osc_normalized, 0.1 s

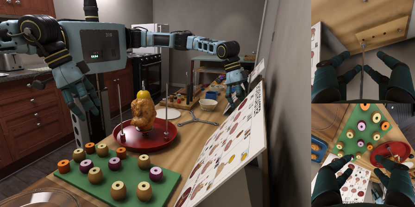R 464 -257 1014, 21 31 -93, -83 56 -1, 52, tips 18 -34 131, 19 34 131, -19 34 131, -19 -34 131. L 689 276 944, 41 -5 -91, 13 99 0, 60, tips 18 38 131, 19 -38 132, -19 -10 130, -19 8 130. Base. Camera 929 -463 1197, -66 67 -34, 71 70 -2

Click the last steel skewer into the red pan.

[0.000, 0.000, 0.000, 0.000, 0.000, 0.000, 0.07, 0.000, 0.000, 0.000, 0.000, 0.000, 0.000, 0.000, 0.000, 0.000, 0.000, 0.000, 0.000, -0.035, -0.016, 0.022, 0.001, 0.001, -0.035, -0.07, 0.000, 0.000, 0.000, 0.000, 0.000, 0.000, 0.000, 0.000, 0.000, 0.000, 0.000, 0.000, 0.000, 0.000, 0.000]
